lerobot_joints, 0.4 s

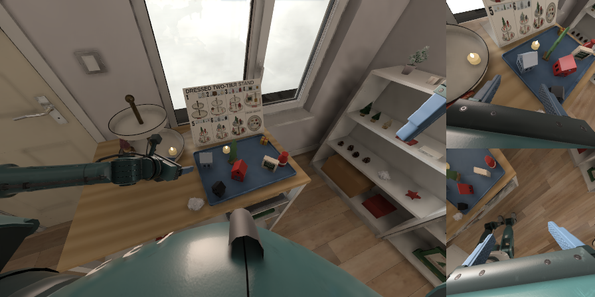R joints 129 73 -93 115 -63 115 -132, 328 -332 423, 0 0 -100, 0 -100 0, 110. L joints 65 71 -95 132 21 -45 65, 435 201 140, 67 -29 -69, -40 -92 1, 79. Torso joints 470. Base. Head 6 46. Camera 110 8 579, 69 7 -72, 11 -99 0
{"right_j1.pos": 129.5, "right_j2.pos": 72.7, "right_j3.pos": -93.2, "right_j4.pos": 115.0, "right_j5.pos": -63.1, "right_j6.pos": 115.5, "right_j7.pos": -131.8, "right_grip.pos": 100, "left_j1.pos": 64.6, "left_j2.pos": 70.5, "left_j3.pos": -94.9, "left_j4.pos": 131.6, "left_j5.pos": 21.0, "left_j6.pos": -44.9, "left_j7.pos": 64.8, "left_grip.pos": 72, "t1.pos": 469.6, "forward.pos": 0.0, "left.pos": 0.0, "turn_left.pos": 0.0, "pan.pos": 6.0, "tilt.pos": 45.8}

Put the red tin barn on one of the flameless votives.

{"right_j1.pos": 129.5, "right_j2.pos": 72.8, "right_j3.pos": -93.3, "right_j4.pos": 115.1, "right_j5.pos": -63.1, "right_j6.pos": 115.4, "right_j7.pos": -131.8, "right_grip.pos": 100, "left_j1.pos": 56.2, "left_j2.pos": 46.0, "left_j3.pos": -94.3, "left_j4.pos": 131.5, "left_j5.pos": 2.8, "left_j6.pos": -69.7, "left_j7.pos": 80.6, "left_grip.pos": 72, "t1.pos": 470.3, "forward.pos": 0.0, "left.pos": 0.0, "turn_left.pos": 0.0, "pan.pos": 6.0, "tilt.pos": 45.7}
